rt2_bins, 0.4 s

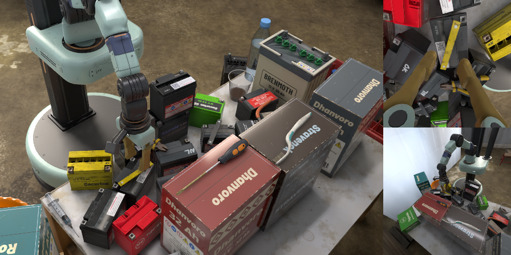R 397 -95 152, 1 0 -100, -100 0 -1, 36. Camera 898 -480 915, -46 52 -72, 70 71 7

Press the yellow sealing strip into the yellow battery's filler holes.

0 126 126 123 129 129 128 163
